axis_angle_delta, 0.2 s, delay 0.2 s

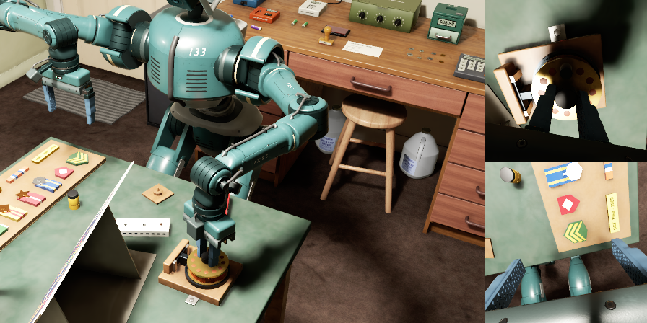R 390 -148 961, 0 0 -100, 0 -100 0, 110. L 572 338 849, 1 -1 -100, 39 92 -1, 27. Base. Camera 1350 741 1707, -75 -33 -57, -43 90 5

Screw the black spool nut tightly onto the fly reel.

right position: 0.0 0.0 0.0
left position: 0.0 0.1 0.0; rotation: 0.03 -0.04 -1.00 0.9; gripper: 4.2
base: 0.0 0.0 0.0
